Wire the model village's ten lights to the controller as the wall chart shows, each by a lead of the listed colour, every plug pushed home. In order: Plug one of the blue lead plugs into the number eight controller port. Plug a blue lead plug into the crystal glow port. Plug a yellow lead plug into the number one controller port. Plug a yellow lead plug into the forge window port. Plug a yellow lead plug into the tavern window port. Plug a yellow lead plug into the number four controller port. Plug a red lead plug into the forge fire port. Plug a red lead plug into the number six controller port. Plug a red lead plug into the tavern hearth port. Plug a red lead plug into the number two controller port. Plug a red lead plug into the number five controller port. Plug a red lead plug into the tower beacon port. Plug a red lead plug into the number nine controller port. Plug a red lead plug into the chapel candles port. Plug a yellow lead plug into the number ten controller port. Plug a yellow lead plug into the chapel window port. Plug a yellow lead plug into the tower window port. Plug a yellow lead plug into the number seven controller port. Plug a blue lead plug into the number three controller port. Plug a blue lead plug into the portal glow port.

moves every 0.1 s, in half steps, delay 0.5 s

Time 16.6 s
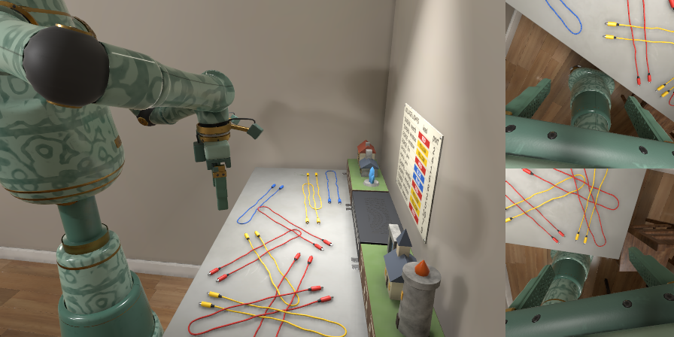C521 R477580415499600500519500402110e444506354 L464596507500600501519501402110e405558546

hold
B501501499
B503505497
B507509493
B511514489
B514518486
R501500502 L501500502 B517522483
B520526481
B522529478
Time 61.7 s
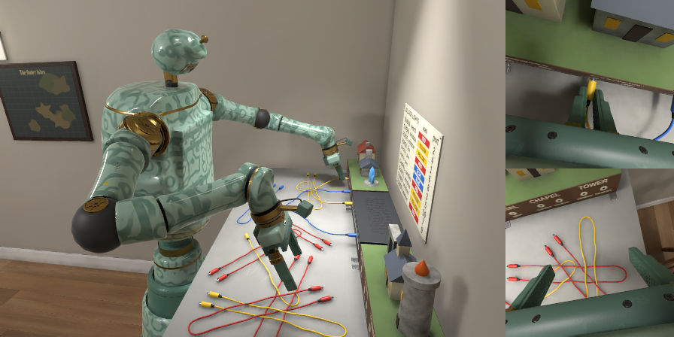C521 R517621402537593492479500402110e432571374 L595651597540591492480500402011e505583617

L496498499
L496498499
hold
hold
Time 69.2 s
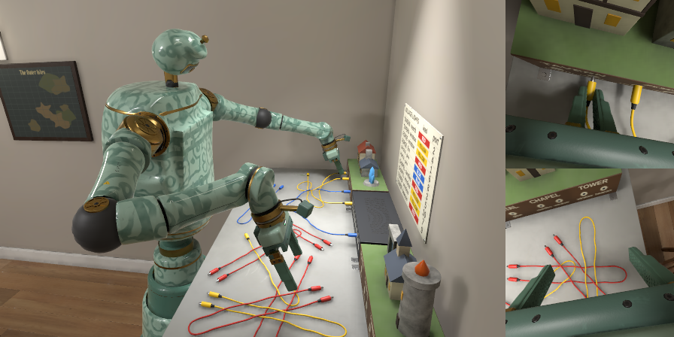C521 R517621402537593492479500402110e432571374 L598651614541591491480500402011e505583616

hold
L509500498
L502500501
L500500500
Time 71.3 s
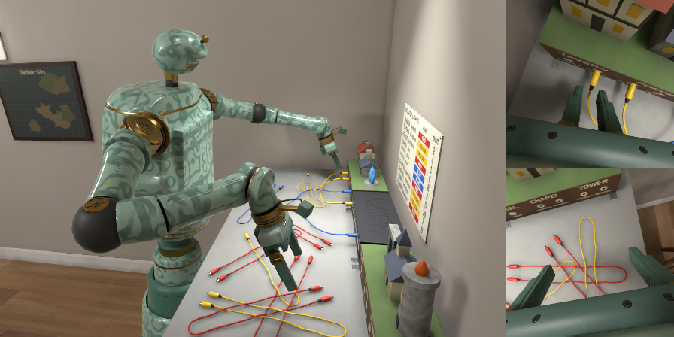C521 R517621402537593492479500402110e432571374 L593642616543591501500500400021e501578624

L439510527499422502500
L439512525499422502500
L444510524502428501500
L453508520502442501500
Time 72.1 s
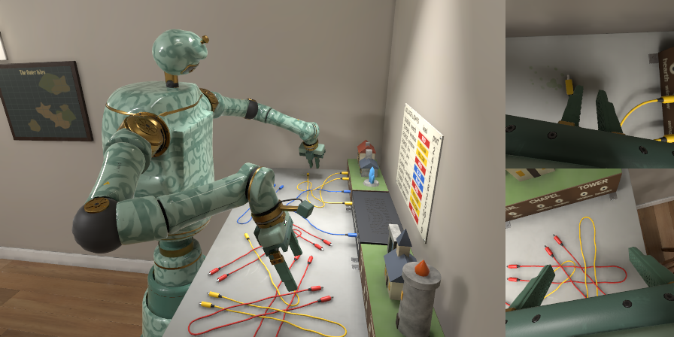C521 R517621402537593492479500402110e432571374 L567647627518591538591499459021e493575631

hold
L499518502
L498538506500498500500
L498542506
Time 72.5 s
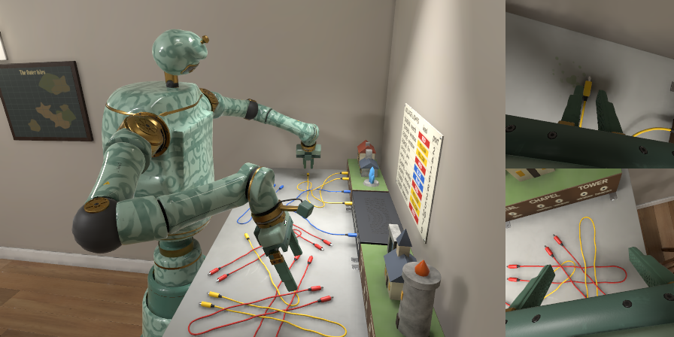C521 R517621402537593492479500402110e432571374 L561648630507591541599500484021e493575631

L499534502
L500526500500500500500
L500518500
L500510500
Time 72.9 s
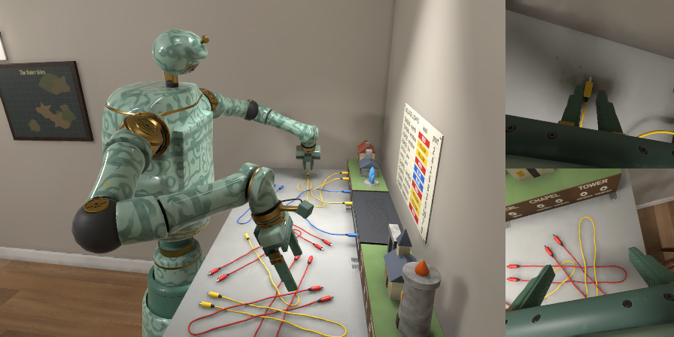C521 R517621402537593492479500402110e432571374 L561651630507591542599500484021e493576631

hold
hold
L498500499500500500479
hold
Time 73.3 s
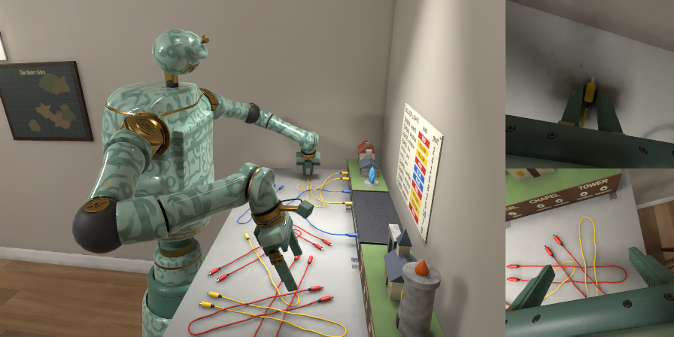C521 R517621402537593492479500402110e432571374 L561658631506591542599500486021e494579629

hold
hold
hold
hold
L500464500
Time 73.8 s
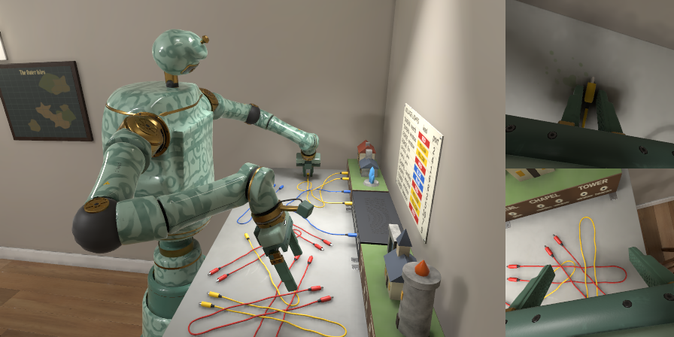C521 R517621402537593492479500402110e432571374 L561659630506591542599500485011e494580628

L500432492500504500500
L502430455500518500500
L505448414500534500500
L508470388500544500500
L509486378499550502500
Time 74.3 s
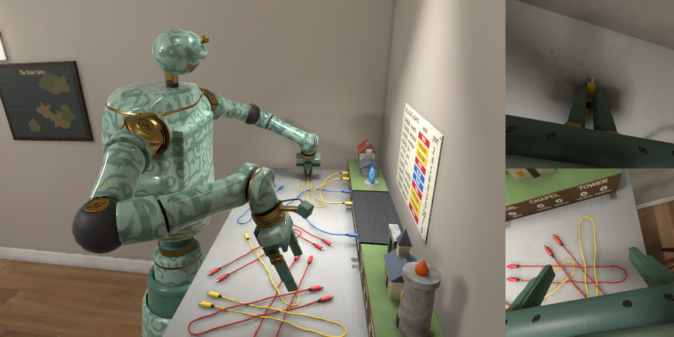C521 R517621402537593492479500402110e432571374 L561658630506591542599500485011e494580628

L507496375499552502500e528510474
L507498375498552499500
L508496374498552499500
L505496375500550500500
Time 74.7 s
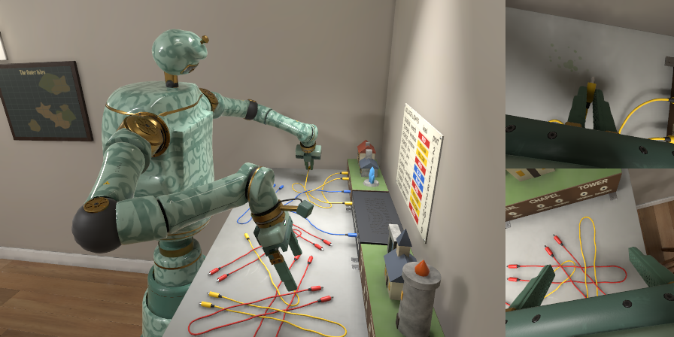C521 R517621402537593492479500402110e432571374 L562645618514590540595499468011e493576631

L507496375500550500500
L507498375498552499500
L507498375498552499500
L507496377498550499500
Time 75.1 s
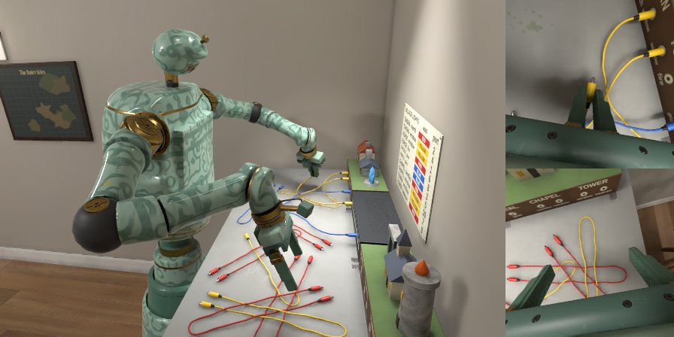C521 R517621402537593492479500402110e432571374 L563644591528591532576500435011e498578626

L507496377498550499500e535512441
L507496377498552499500e534508437
L507496375498552499500
L508498380498550499500
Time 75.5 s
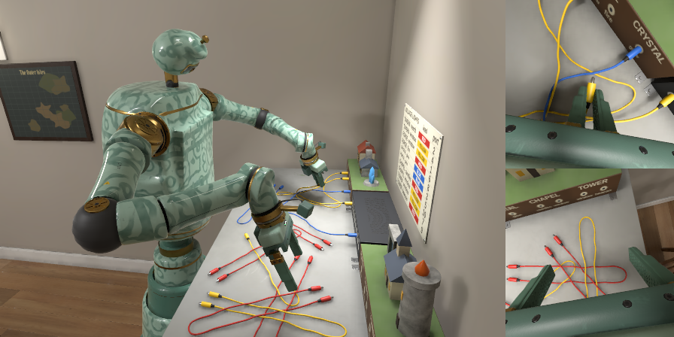C521 R517621402537593492479500402110e432571374 L565644564537591520545501411011e506583616

L516512395499542498500
L528526419499532498500
L532536453498518499500
L530536481
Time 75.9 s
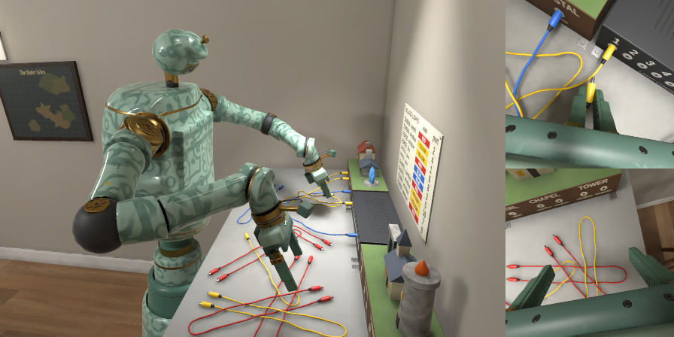C521 R518621402537593492479500402110e432571374 L567643537542591504509500400011e513586603

L519524497
hold
hold
L499500504
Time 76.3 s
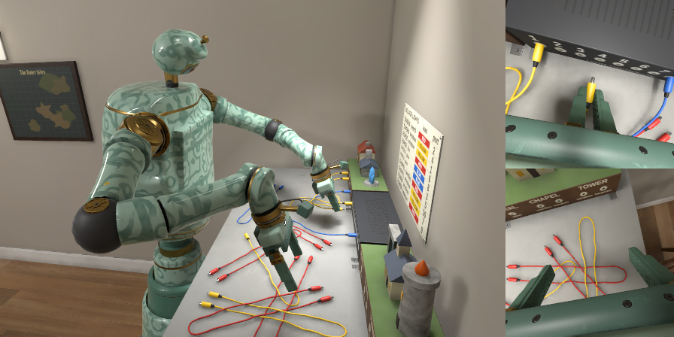C521 R517621402537593492479500402110e432571374 L571647517541591492480500402011e517590588

hold
hold
L499500502
hold
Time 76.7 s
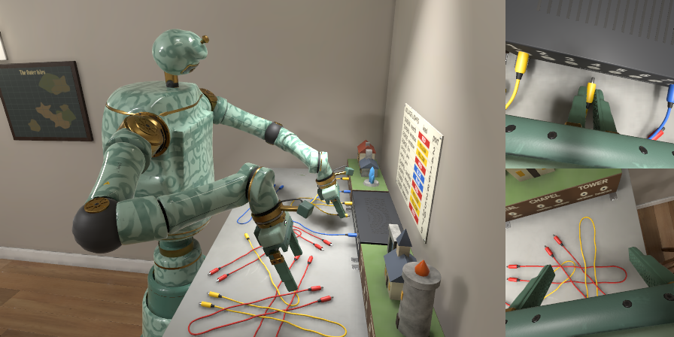C521 R517621402537593492479500402110e432571374 L575651515541591491479500402011e517592583

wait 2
L508498500499500496500
L515498498500500492500
L516498496500500494500
L511498497
L509498498
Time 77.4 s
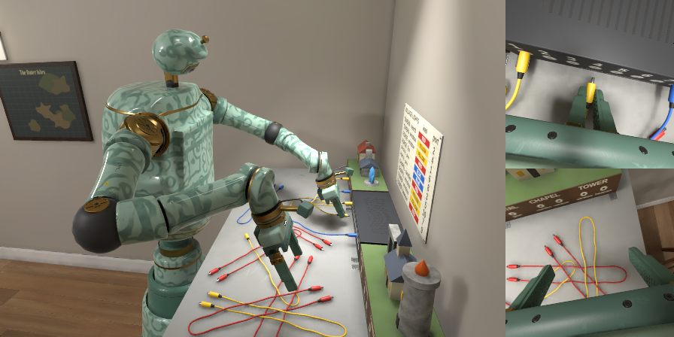C521 R517621402537593492479500402110e432571374 L575651516541591491480500402011e517592583

L509498498
L513498497
L517500498
L519500497
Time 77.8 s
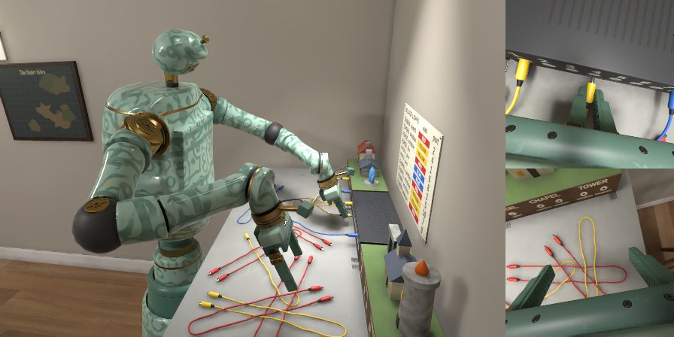C521 R517621402537593492479500402110e432571374 L577651515545589491480500402011e517592583

L521500498
L521498498
hold
L506498500
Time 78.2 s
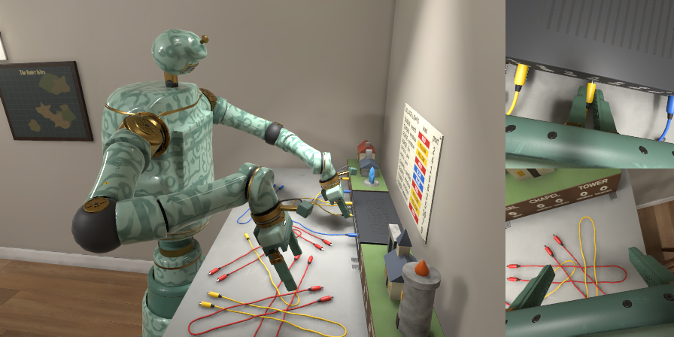C521 R517621402537593492479500402110e432571374 L579651515544589491480500402011e518592581

L498498501
L496498501
L496498501
L496498501
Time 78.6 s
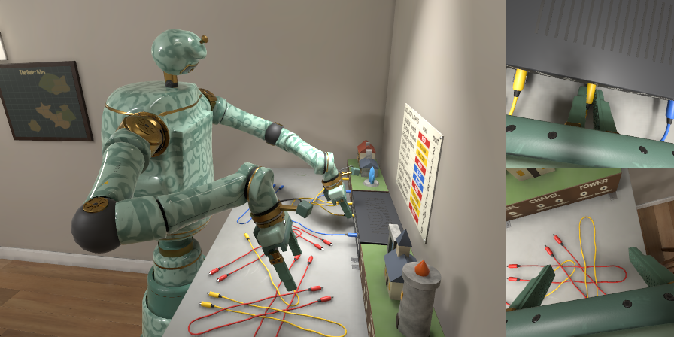C521 R517621402537593492479500402110e432571374 L580651514543590491480500402011e518591579

hold
hold
L496498501500500500510
hold
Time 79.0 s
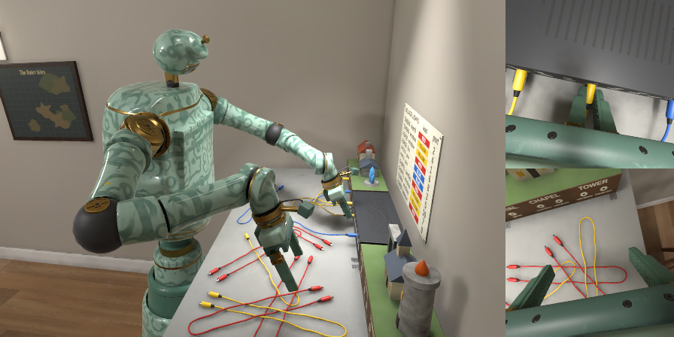C521 R518621402537593492479500402110e432571374 L581651514545589491480500402011e518592580

hold
hold
L496486501
L487460503
L469454485502514507503e509474511
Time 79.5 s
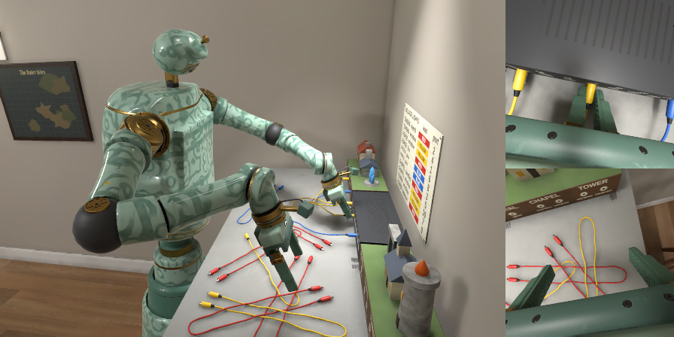C521 R518621402537593492479500402110e432571374 L580651514545589491480500402021e518592581

L448468457506536516500
L435492433508550523500
L430508421512558526500
L432518421516558525500
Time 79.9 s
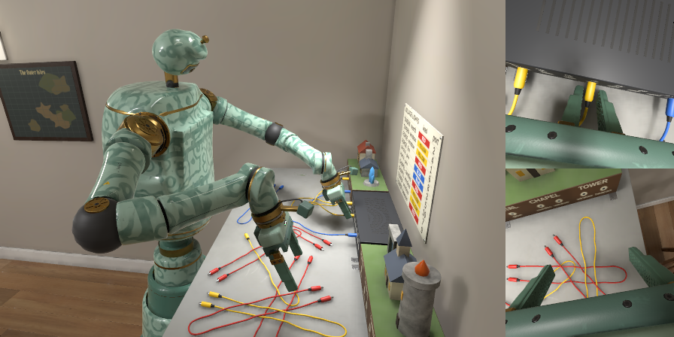C521 R518621402537593492479500402110e432571374 L580650514545589491480500402021e518591581

L435518426517556521500
L445514437516548519500
L459510453511536513500
L473506470509522506500
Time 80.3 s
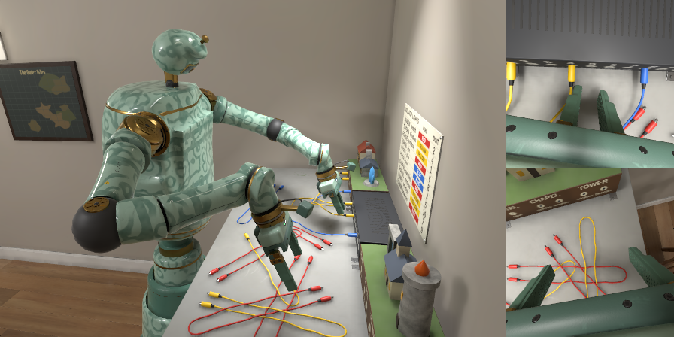C521 R517621402537593492479500402110e432571374 L570644507533593485459501409024e520587580

L487502488503510503500
hold
hold
hold
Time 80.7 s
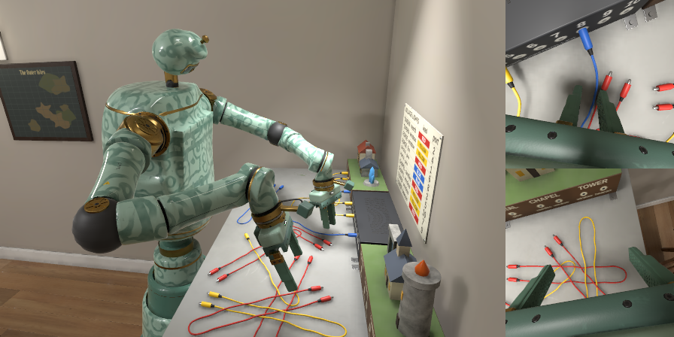C521 R517621402537593492479500402110e432571374 L557648491511599488426500433024e521587564

L504520495501498498495
L507540489501496498494
L505542491
L501534496
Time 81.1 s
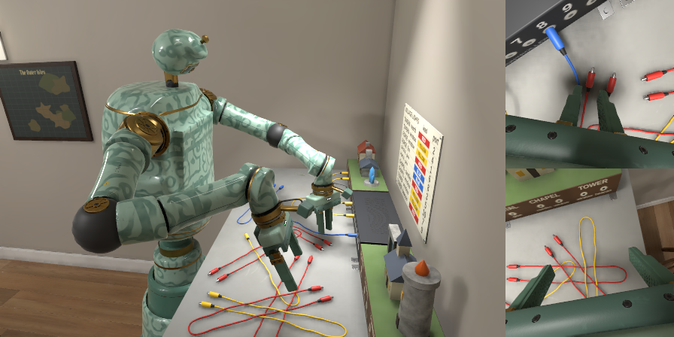C521 R517621402537593492479500402110e432571374 L553648487507599490419500442024e520587558

L499526498
L500520500
L500510500
L500504500500500500482
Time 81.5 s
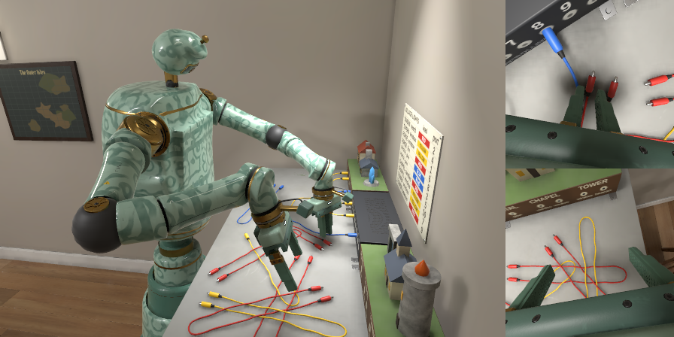C521 R517621402537593492479500402110e432571374 L554653486507599490420500440018e519589556

hold
L501502502
hold
hold
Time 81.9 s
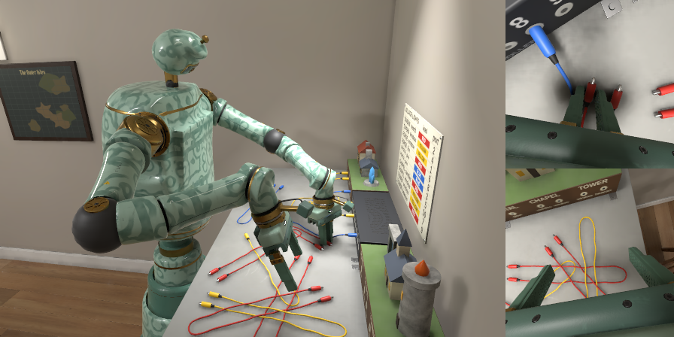C521 R517621402537593492479500402110e432571374 L554659485507599490420500440018e517592554

hold
hold
L501470502
L504438509500498500500
L510430538500492500500
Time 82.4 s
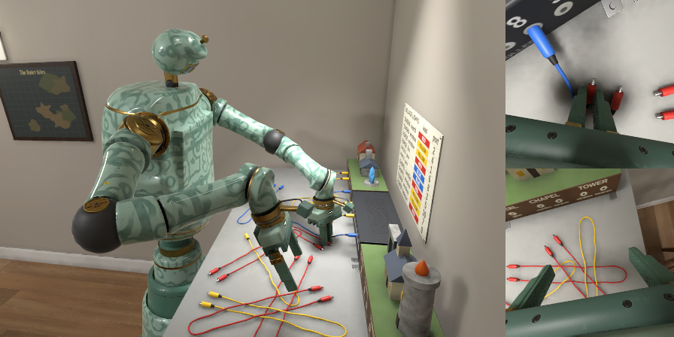C521 R517621402537593492479500402110e432571374 L554659485507599490420500440011e517592553

L519442574500486500500
L526464601499480502500
L530486612501478502500
L531496614501476502500
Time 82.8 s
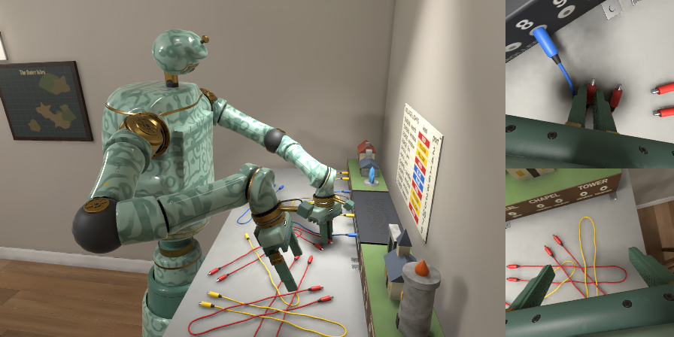C521 R518621402537593492479500402110e432571374 L554655485508599490420500440011e517591554

L531496614500476500500
L530496616500476500500
L531498614502478501500
L531498612502478501500
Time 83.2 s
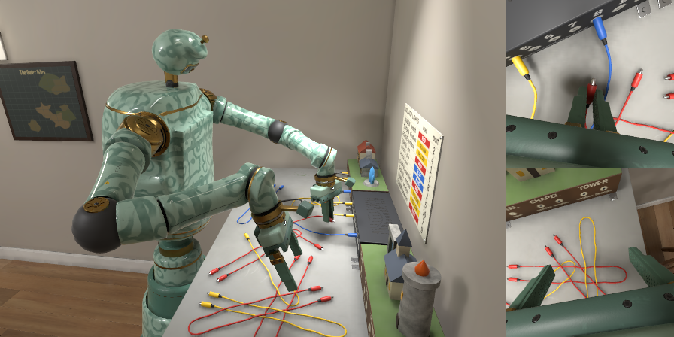C521 R517621402537593492479500402110e432571374 L559645502509599491428500431011e521586569

L531496614500476500500e482482568
L529496614500476500500
L531496614502478501500
L531496612502478501500
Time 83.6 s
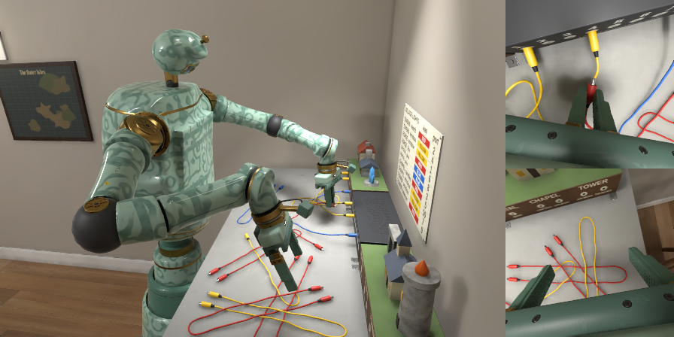C521 R517621402537593492479500402110e432571374 L566645526510599492441500419011e519585588

L531496612500476500500
L531496614500476500500
L532500610501478498500
L538514589502482499500
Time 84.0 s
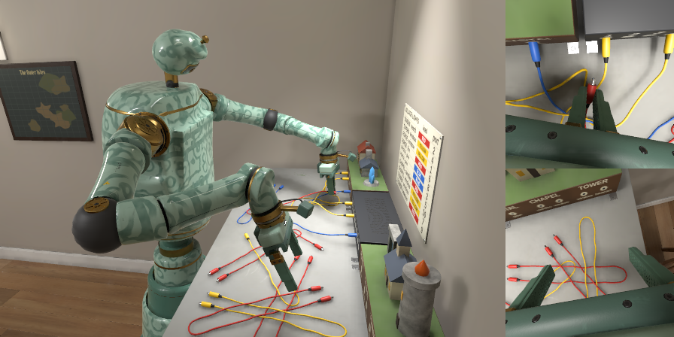C521 R517621402537593492479500402110e432571374 L572644551511599494456500410011e515582602

L543530562502486501500
L541536526
L532536503
L518522495
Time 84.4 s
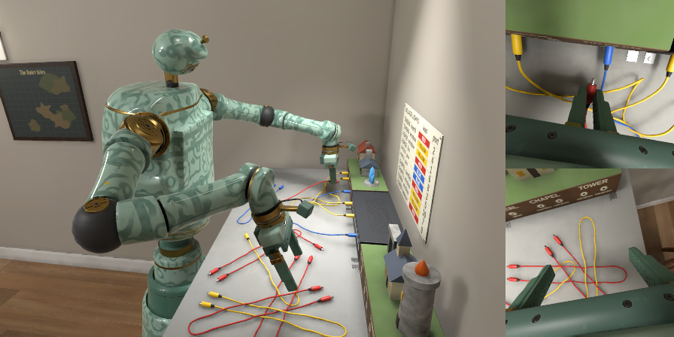C521 R517621402537593492479500402110e432571374 L579644575511599496472499404011e511579611

hold
L501498498501500498500
hold
hold
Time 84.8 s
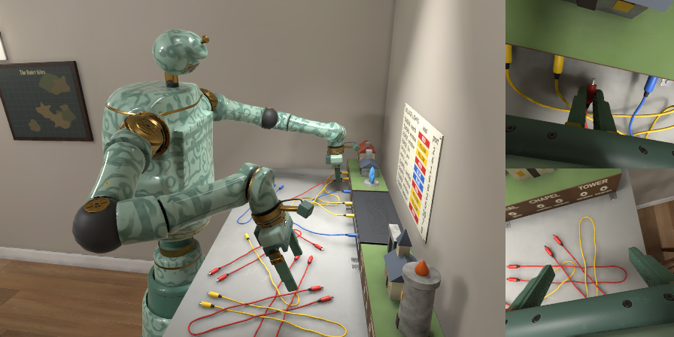C521 R518621402537593492479500402110e432571374 L588650586511599497480499402011e512581608

L503498497
L506496493
L507496496
L507498498
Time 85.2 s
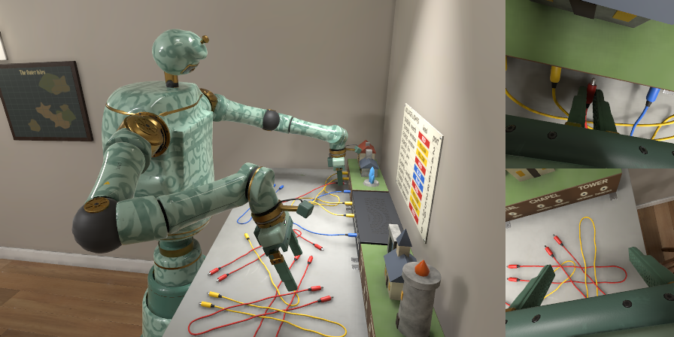C521 R517621402537593492479500402110e432571374 L589652586512599498480500402011e514582604

L507498498
L509498498
L509500498
L509500498
L511498497
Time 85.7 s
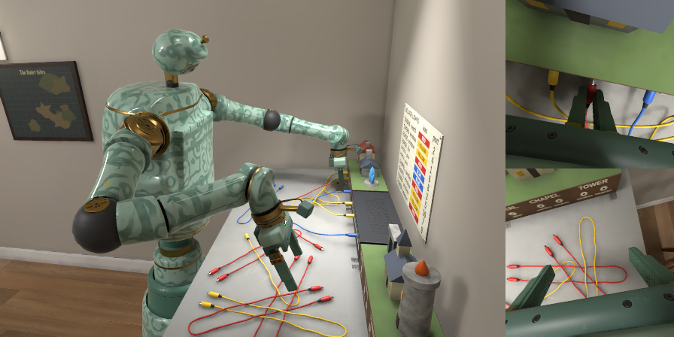C521 R517621402537593492479500402110e432571374 L590652585512599497480500402011e515582602

L516498496
L520498495
L522498494
L520498495
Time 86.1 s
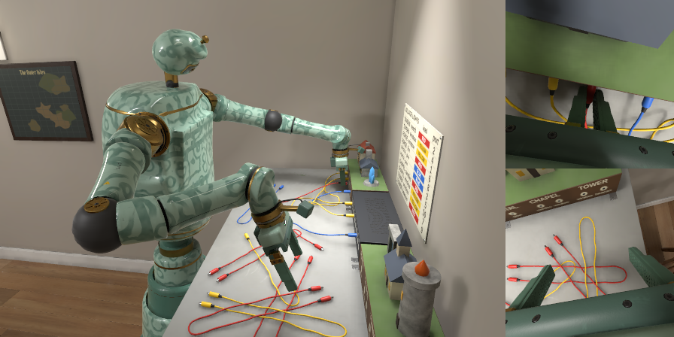C521 R517621402537593492479500402110e432571374 L592652585511599497480500402011e516582600

hold
L507498498
L500498500
L498498499499500496500
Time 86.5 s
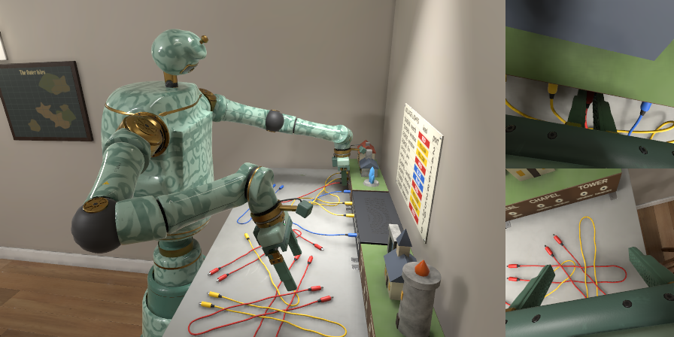C521 R517621402537593492479500402110e432571374 L594652584510599498479500402011e518582595

L496496499
hold
hold
hold
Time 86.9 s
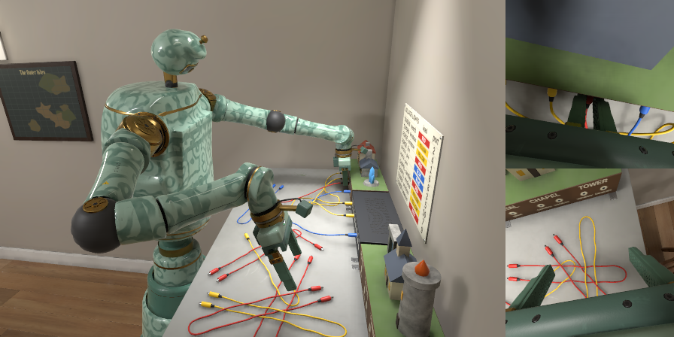C521 R517621402537593492479500402110e432571374 L594652584510599498480500402011e519582594

L498496499500500500510
hold
L498498499
hold
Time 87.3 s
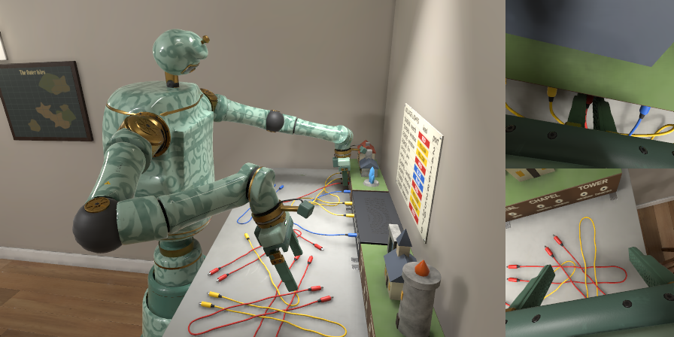C521 R518621402537593492479500402110e432571374 L594652584512599498480500402011e518582597

R504504516500504500460 L493486502
R513514543500510500460 L484456504
R523524568501518498460 L467436508499500496503
R530532587499524498460 L441430511496500491500e449468604
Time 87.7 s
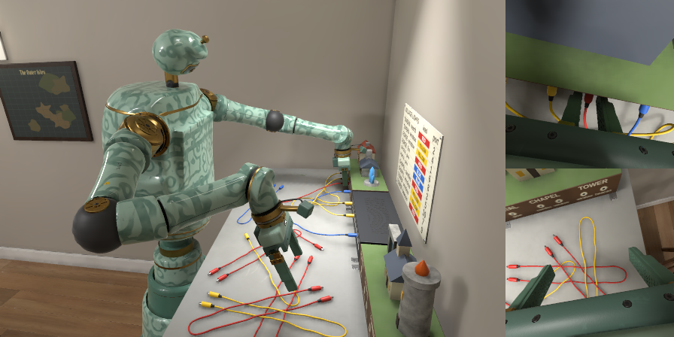C521 R517621402537593492479500402110e432571374 L594651584512599498480500402021e517582597

R533534600499526498460 L418434513495500488500e429464615
R534534605499526498486 L405438513495500486500
R534536603499526498500 L403444515496502484500
R536536603499528498500 L405444513494502484500
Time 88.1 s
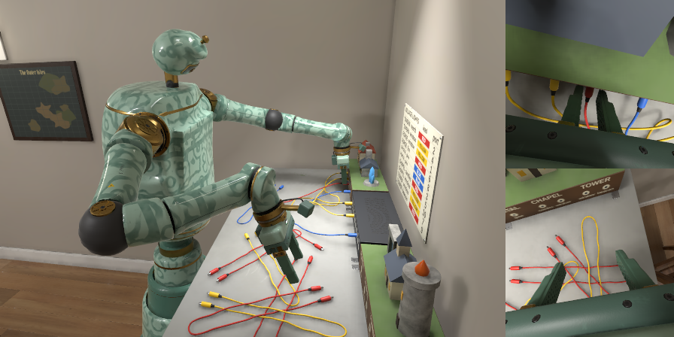C521 R519622406536593491476500403070e436574375 L593647584512599498480500402021e516581601

R534536605499528498500 L416454510495500488500
R534536605499526498500 L435464509496500491500
R536536603501526498500 L457478505497500495500
R534536603501528498500 L481490503
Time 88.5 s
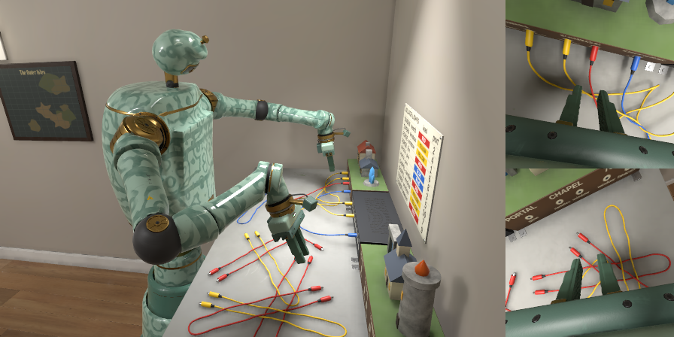C521 R526630426535592484458500409024e455586384 L577633587522598496480501402024e502574624

R533536600499528498500 L496498501
R533534600499526498500
R528530588501522498500
R521522568501516498500 L498498499
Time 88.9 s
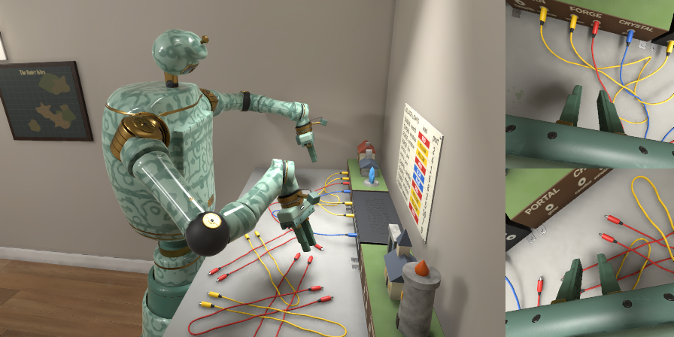C521 R533638448532591476441500420024e474595403 L560623589533594494480501402024e486566638

R514514541501510498500
R505508518
hold
hold
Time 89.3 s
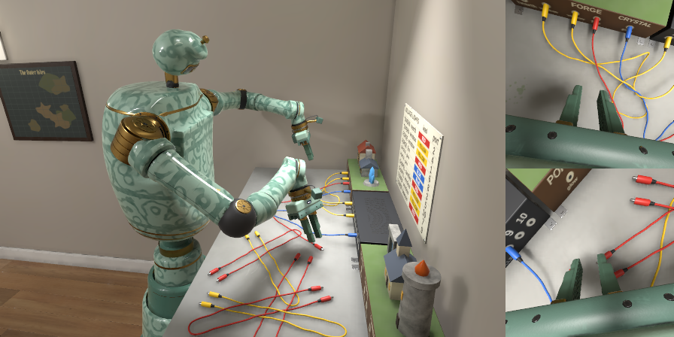C521 R541645470527591468425499433024e486598427 L558622590533594493480500402024e484565639

hold
hold
R499520496500502500500
R500540494
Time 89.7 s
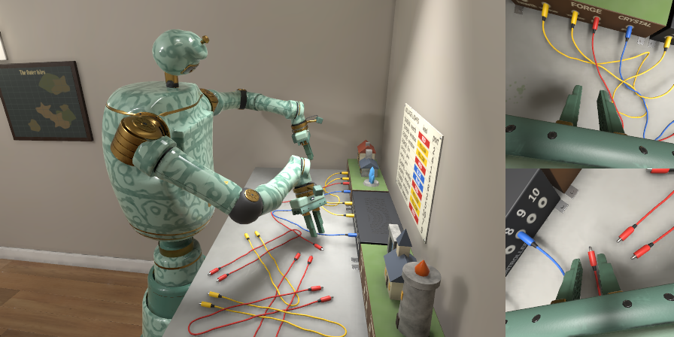C521 R544649481525590465420500440024e490599440 L558622590533594493480500402024e484564639

R499544496
R499536498
R498528499
R500520500
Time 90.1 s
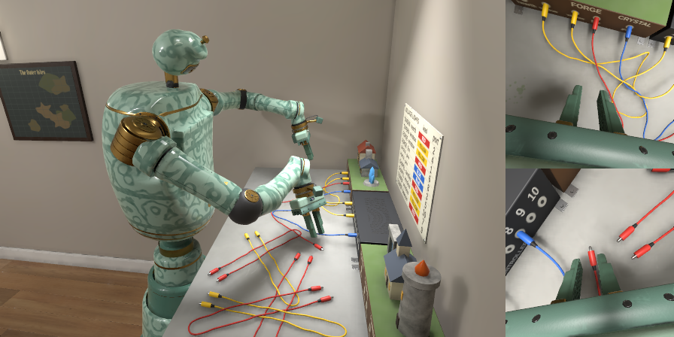C521 R544649481526591466420500440024e489599439 L558622590533594493480500402024e483564639

R500510500
hold
hold
R501504498500500500477
